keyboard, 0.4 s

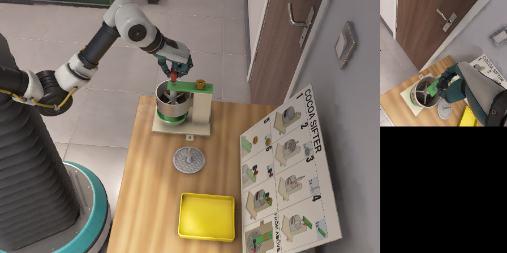R -18 705 736, 0 100 0, 94 0 33, 14, tips 15 33 123, 24 63 125, 5 61 124, -9 41 57, -21 40 52. Base. Camera 924, 3 79 61, 100 -4 0

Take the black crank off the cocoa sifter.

> a1 r2 s3 i1 x14 thumb 0 -1 1 ring -1 1 -1 little -1 2 -1
